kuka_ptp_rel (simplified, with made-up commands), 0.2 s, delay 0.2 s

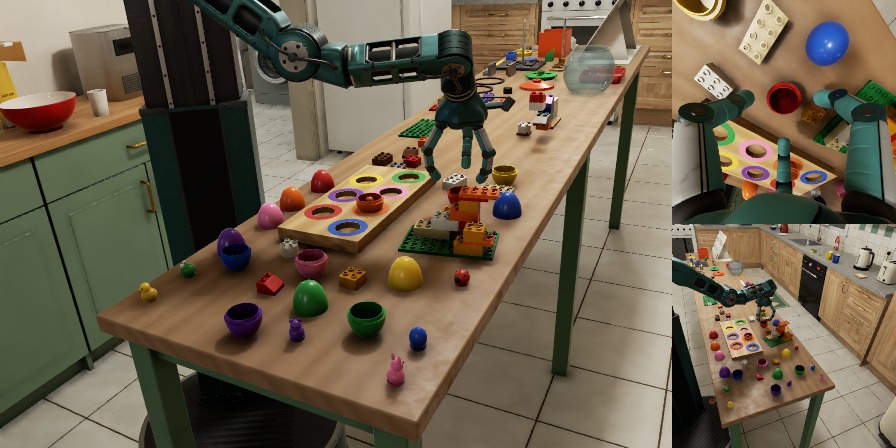R joints -76 43 51 39 -86 101, 144 535 78, 0 0 -100, 91 -42 0, 78, tips 0 -47 153, 41 24 152, -41 24 152. Torso joints 767. Base. Camera 1240 278 487, -91 1 -41, 4 100 -8

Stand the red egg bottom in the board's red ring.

PTP_REL {A1 -0.01, A2 0.83, A3 -5.79, A4 0.35, A5 3.82, A6 -3.17}
GRIP(69.0)
SET_thumb({thumb_x 0.0, thumb_y 2.6, thumb_z 0.0})
SET_index({index_x -2.1, index_y -1.1, index_z 0.0})
SET_middle({middle_x 2.2, middle_y -1.0, middle_z 0.0})
